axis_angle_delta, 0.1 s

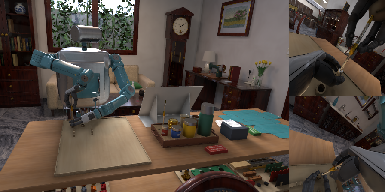R 440 -150 968, 0 0 -100, -78 -63 0, 19, tips 15 30 124, 23 64 125, 6 64 125. L 443 -148 865, -52 -74 -42, -82 57 0, 23, tips 15 -28 124, 24 -66 125, 7 -66 125. Base. Camera 1660 -302 1391, -85 45 -28, 45 89 6

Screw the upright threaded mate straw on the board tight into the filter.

right position: 0.0 0.0 0.0; gripper: 0.9; thumb: 0.0 0.6 0.0; index: 0.0 -0.5 0.0; middle: 0.0 -0.5 0.0
left position: 0.0 0.0 0.0; gripper: 2.3; thumb: 0.0 0.0 0.0; index: 0.0 0.0 0.0; middle: 0.0 0.0 0.0
base: 0.0 0.0 0.0
